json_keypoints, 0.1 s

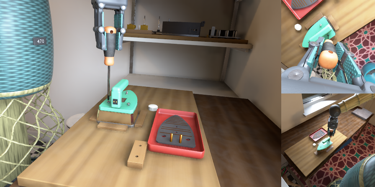R 545 -110 243, 0 0 -100, -68 -73 0, 31. Camera 798 -593 280, -29 90 -31, 94 32 5
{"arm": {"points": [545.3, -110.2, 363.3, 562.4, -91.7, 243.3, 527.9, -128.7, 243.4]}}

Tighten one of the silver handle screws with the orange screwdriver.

{"arm": {"points": [544.2, -110.0, 363.1, 549.6, -90.3, 243.1, 538.6, -129.8, 243.1]}}
